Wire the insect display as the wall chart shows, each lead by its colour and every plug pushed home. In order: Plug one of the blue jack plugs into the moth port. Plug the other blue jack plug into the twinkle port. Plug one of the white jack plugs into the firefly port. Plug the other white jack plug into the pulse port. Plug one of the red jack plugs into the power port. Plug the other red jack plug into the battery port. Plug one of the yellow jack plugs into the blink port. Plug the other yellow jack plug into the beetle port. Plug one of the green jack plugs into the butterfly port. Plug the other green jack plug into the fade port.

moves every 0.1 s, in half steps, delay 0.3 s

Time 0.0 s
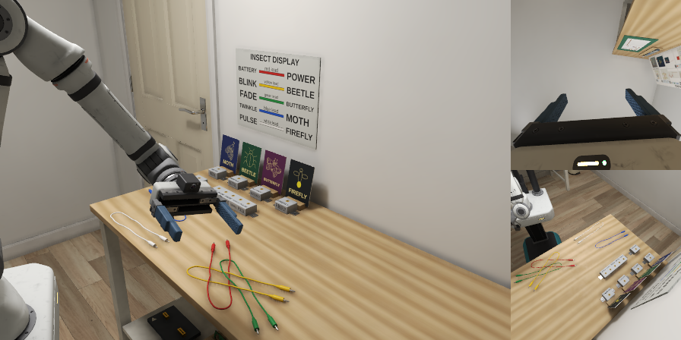C522 R480591399553521418578525557110e398507416

hold
R498502506506502499500
R498508518512504496500
R492520540527508492500
R487532566545514487500
R480538590559518484500
R476538607565522486500
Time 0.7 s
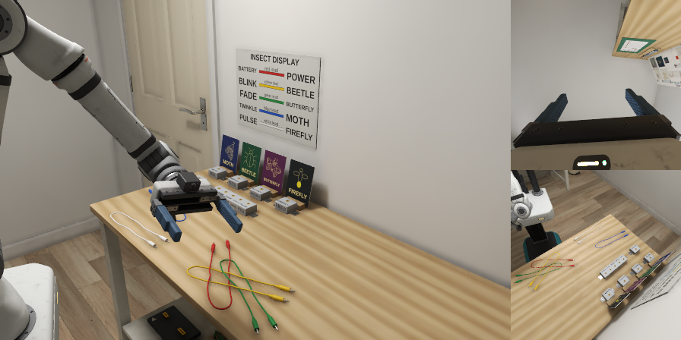C522 R479592401552525419580520557110e398507416

R472536616566522489500
R471532621564522490500
R469526621561522493500
R466520622558522493500
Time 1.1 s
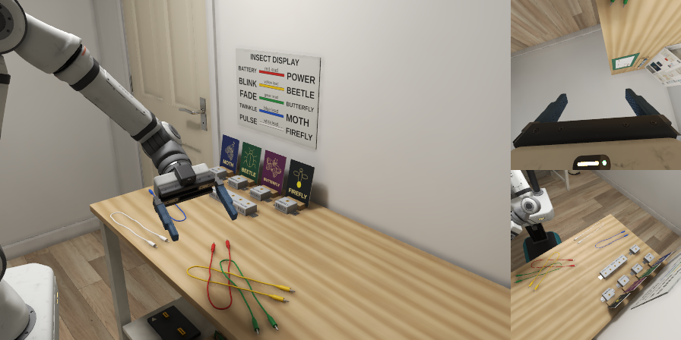C522 R475600420546552428587489548110e395506418

R463514622555522497500
R460508623554522498500
R459502622552520502500
R457496621551520503500
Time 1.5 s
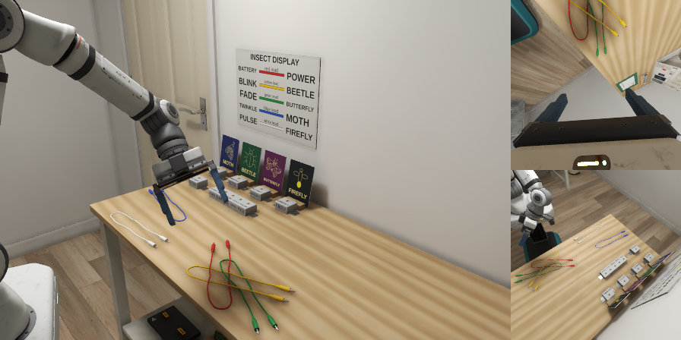C522 R468605445540575448592469525110e393506420

R454490618550520505500
R452486617549520506500
R449480615547520510500
R447474614545520511500
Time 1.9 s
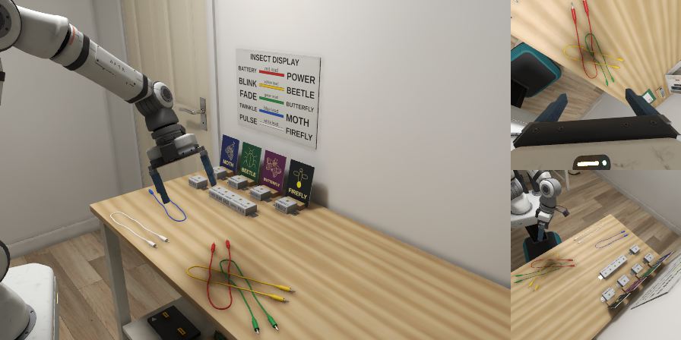C522 R459605470533590472594465498110e390506422

R445468613543520512500
R443464609542520514500
R444464600539518514500
R448462591536516515500
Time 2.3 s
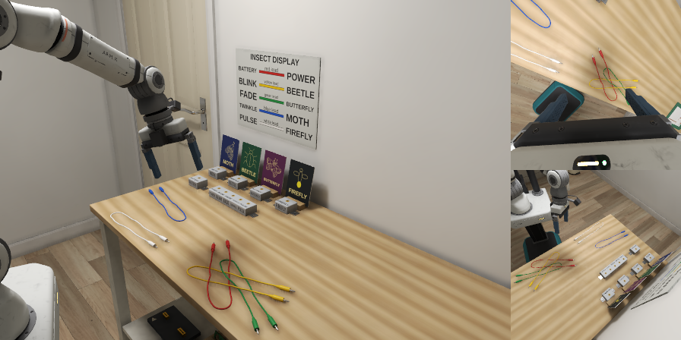C522 R450601490526596495594473478110e388506423

R456466572530514513500
R466472554522510510500
R479482534514506507500
R489490519509502504500
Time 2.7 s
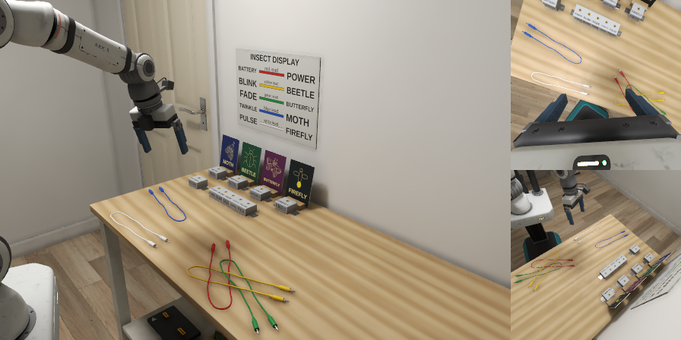C522 R438593513517596520591492459110e386506424

hold
R497498501502500501500
hold
hold
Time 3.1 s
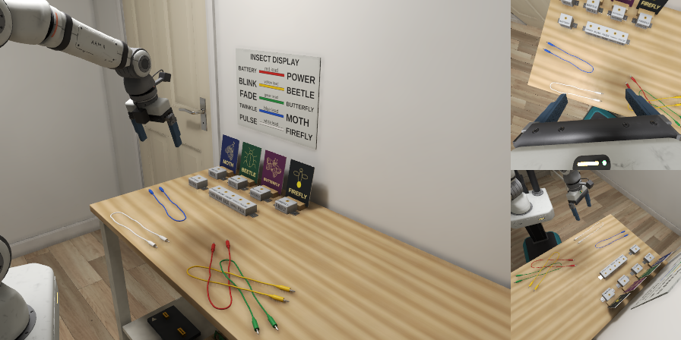C522 R434590519514595528589500455110e385506424

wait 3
B501500501
B506500510
B516500527
R501502503 B527501548
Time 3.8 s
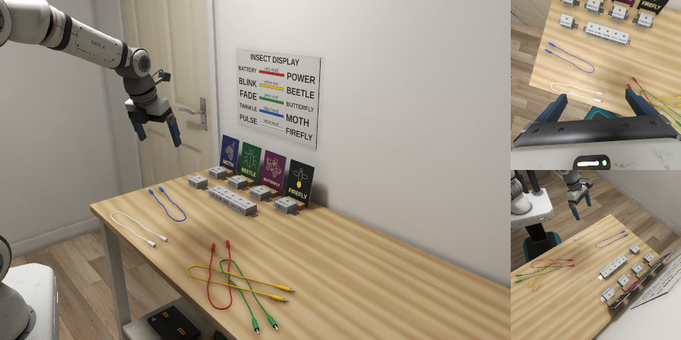C522 R434590519514595528589500455110e385506424

B536502568
R498500503 B542503585
B546505595
B546506596
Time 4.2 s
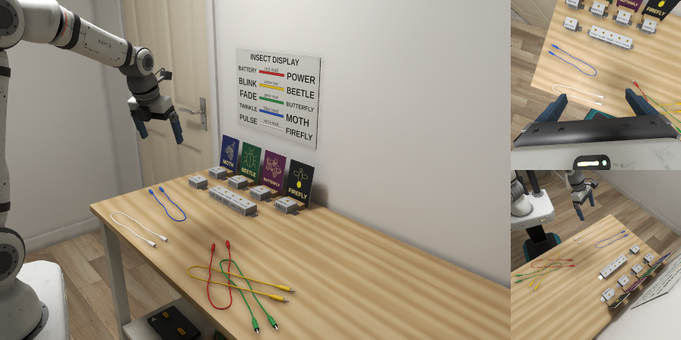C522 R434590526513595529591500459110e389506427

B541506590
B534507577
B523509549
R501502502 B511511521
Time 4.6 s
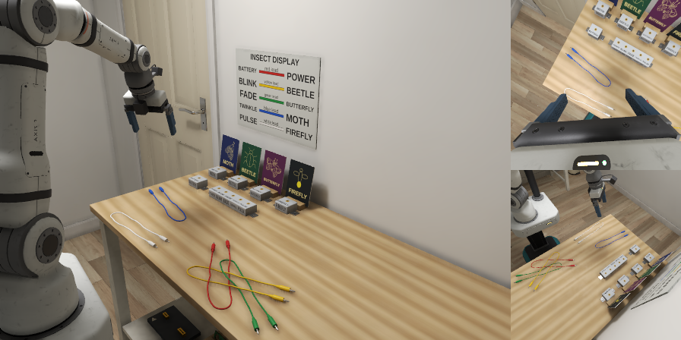C522 R422590546507595531598500478110e397506440

R502500499
R501496494
hold
hold
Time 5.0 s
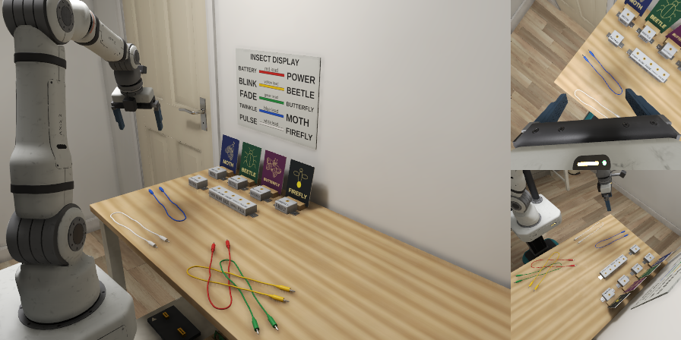C522 R412590555503595531600500491110e401506448

hold
R499498498
hold
hold
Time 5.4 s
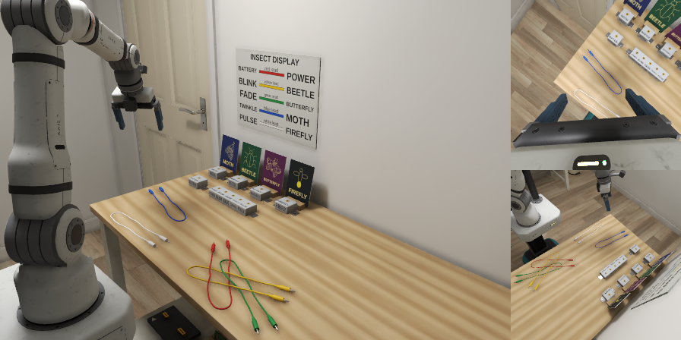C522 R412590554503595531600500490110e401506447

hold
hold
R502510506500502500460 B500500500
R503522515497506499460
R503538522490520502460
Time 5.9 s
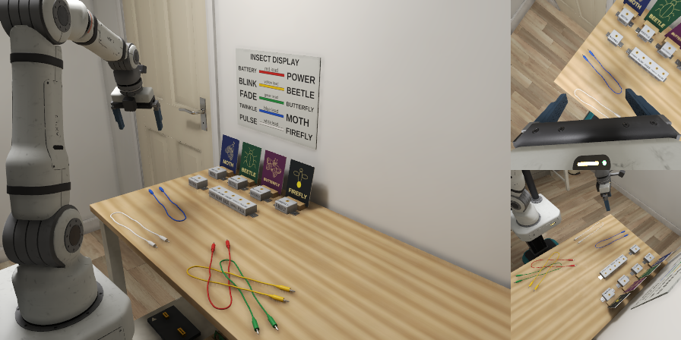C522 R412590554503595531600500490110e401506447

R505546528481536504500
R505546525474550508460
R504542519471558510463
R503536515471560515500
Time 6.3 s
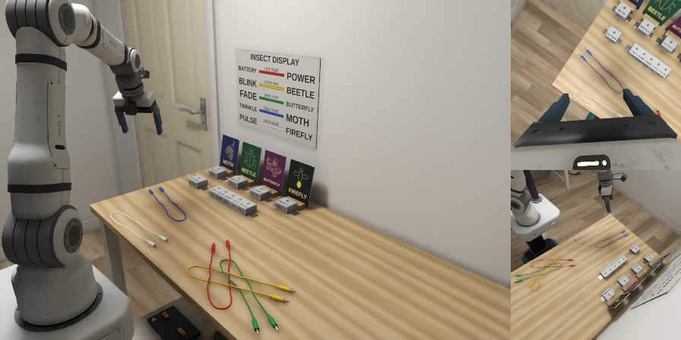C522 R412594556504596528599500484102e401507452

R501534516473560517500
R500534517475560520500
R497534517477560523500
R496532519481562525500
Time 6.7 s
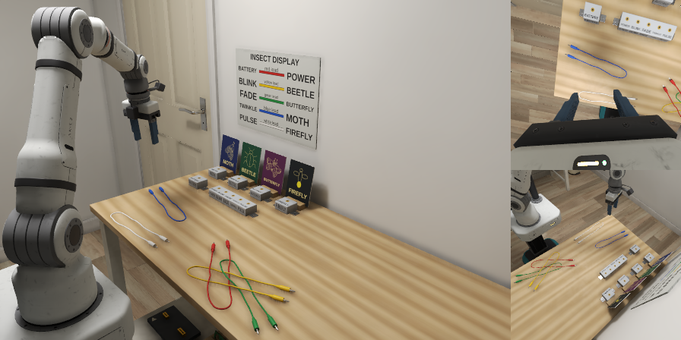C522 R413604561503600505582500443061e402515468

R495532521483562529500
R493532522486560529500
R494532523490560531500
R494530526494560531500
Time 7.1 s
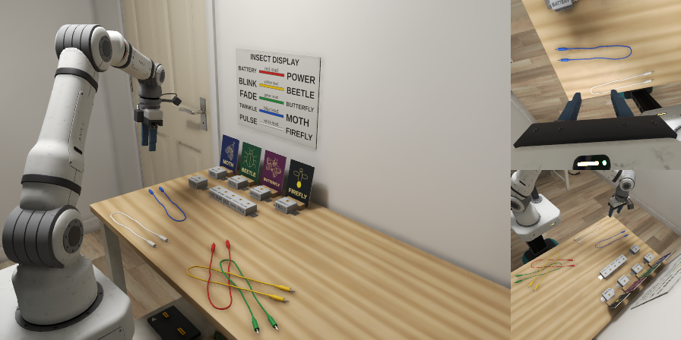C522 R413611565486599491550500414056e407523481

R495530528497560531500
R496528529501560533500
R497528531504560534500
R498528533507562531500
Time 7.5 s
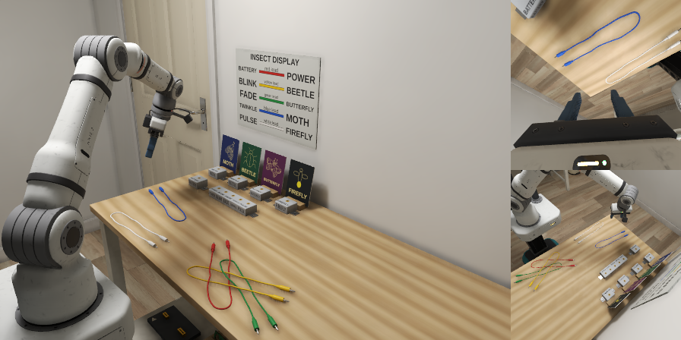C522 R411617570462592496510500400056e413529487

R498528533510562532500
R499528534514560531500
R502528535517560527500
R505528535520560525500
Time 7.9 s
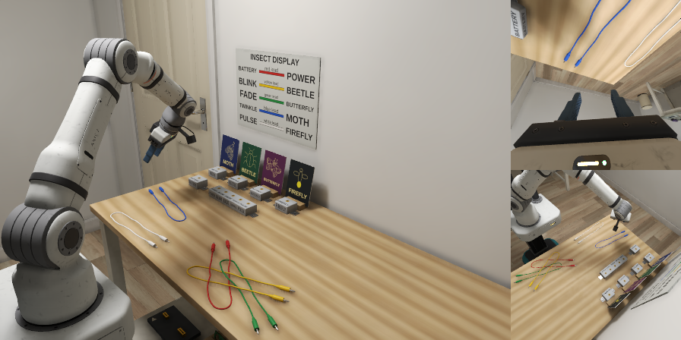C522 R410623577445581519467500406056e418531487

R505528535522556521500
R507534534521550517500
R507540534518542512500
R504544531512528506500
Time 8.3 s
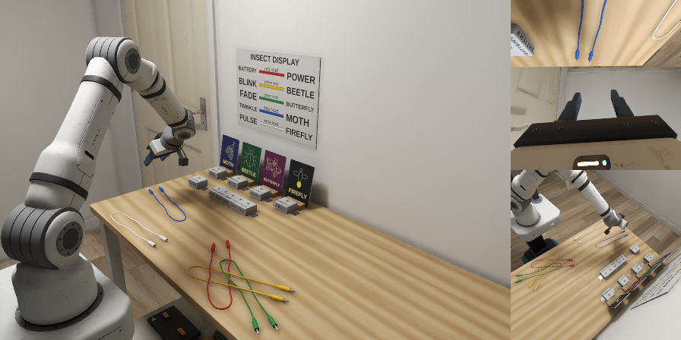C522 R411629584445565552431499428056e420530486

R502544528507516503500
R499534520
R497520509
hold
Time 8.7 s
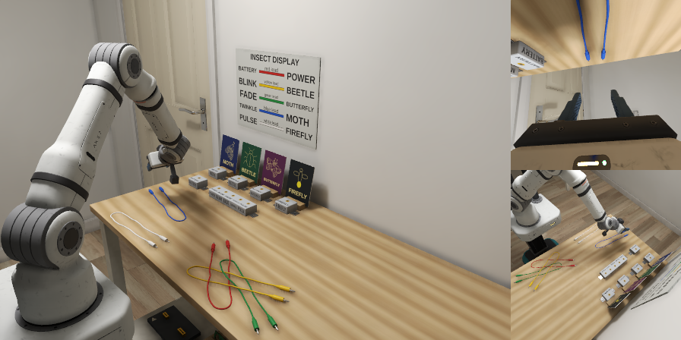C522 R412637591456555571415500448056e419534490

hold
R500500500
hold
R500502500500500500472
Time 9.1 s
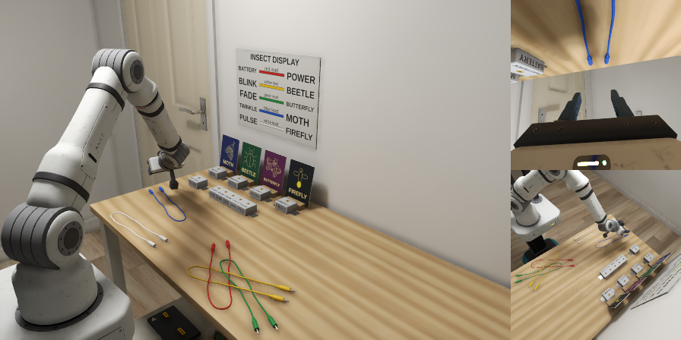C522 R412641593457555572414500449056e419537493

R499510506
R498522511
R498542518
R499558523
R498566521502500499500
R498562518
